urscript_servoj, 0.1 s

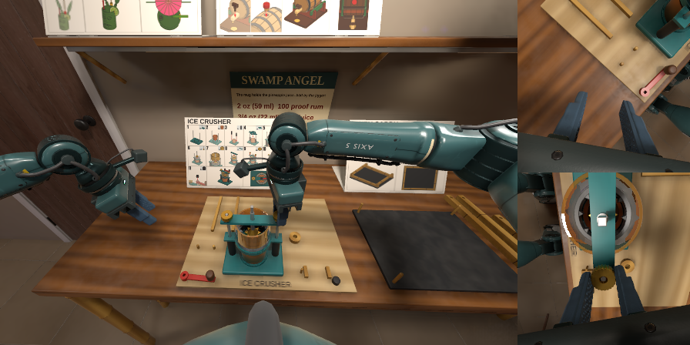R joints 96 24 -91 105 -85 89 -21, 406 -42 204, 0 0 -100, 98 20 0, 27. L joints 73 76 -72 116 -86 75 -22, 422 288 184, 17 -30 -94, -87 -49 0, 41. Torso joints 409. Base. Camera 116 2 551, 80 2 -61, 2 -100 0
servoj([1.6685, 0.4134, -1.5952, 1.8293, -1.4790, 1.5618, -0.3585]) # right
rq_move(193) # right
servoj([1.2804, 1.3203, -1.2588, 2.0202, -1.4933, 1.3033, -0.3842]) # left
rq_move(161) # left
set_torso([0.409])
set_base([0.000, 0.000, 0.0000])

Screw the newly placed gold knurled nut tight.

servoj([1.6909, 0.4131, -1.6210, 1.8300, -1.4639, 1.5400, 0.0933]) # right
rq_move(254) # right
servoj([1.2817, 1.3196, -1.2579, 2.0189, -1.4918, 1.3055, -0.3844]) # left
set_torso([0.408])
set_base([0.000, 0.000, 0.0001])
